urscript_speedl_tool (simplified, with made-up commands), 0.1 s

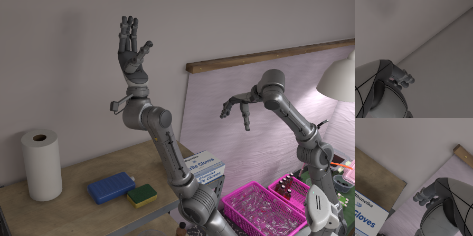R 292 550 1040, 0 100 0, -63 0 78, 104, tips 9 -10 133, 25 112 135, 7 113 135, -11 113 131. L -88 189 799, 23 -96 -18, 53 28 -80, 104, tips 9 10 133, 25 -112 135, 6 -113 135, -11 -113 131. Camera 805, 5 47 88, 99 -11 0

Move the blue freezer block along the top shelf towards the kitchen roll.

right: speedl(in_tool([0.000, 0.000, 0.000, 0.00, 0.00, 0.00]), a=5)
right: rq_move(0)
right: set_thumb([0.000, 0.000, 0.000])
right: set_index([0.000, 0.000, 0.000])
right: set_middle([0.000, 0.000, 0.000])
right: set_ring([0.000, 0.000, 0.000])
left: speedl(in_tool([-0.008, 0.006, -0.004, 0.06, -0.09, 0.01]), a=5)
left: rq_move(0)
left: set_thumb([0.000, 0.000, 0.000])
left: set_index([0.000, 0.000, 0.000])
left: set_middle([0.000, 0.000, 0.000])
left: set_ring([0.000, 0.000, 0.000])
